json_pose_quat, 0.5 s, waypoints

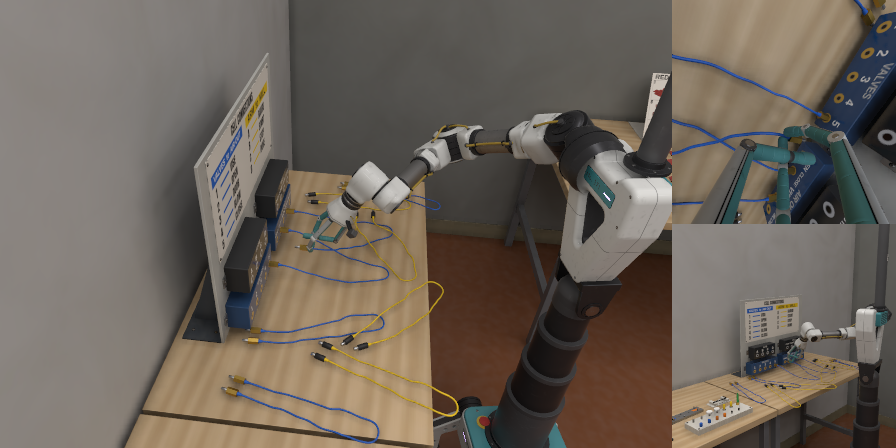R 637 -296 81, 48 -12 -87, 84 -20 50, 24, tips 0 41 169, 7 2 198, -6 2 198. Base. Camera 672 849 1052, -7 -79 -61, -100 6 3
{"arm": {"position": [0.637, -0.296, 0.081], "rotation": [0.204, 0.760, 0.597, 0.158], "gripper": 0.024, "thumb": [0.000, 0.041, 0.169], "index": [0.007, 0.002, 0.198], "middle": [-0.006, 0.002, 0.198]}, "base": [0.000, 0.000, 0.000]}

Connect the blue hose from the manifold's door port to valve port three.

{"arm": {"position": [0.676, -0.170, 0.064], "rotation": [0.193, 0.724, 0.639, 0.173], "gripper": 0.044, "thumb": [0.000, 0.041, 0.170], "index": [-0.022, 0.001, 0.186], "middle": [0.023, -0.002, 0.186]}, "base": [0.000, 0.000, 0.001]}
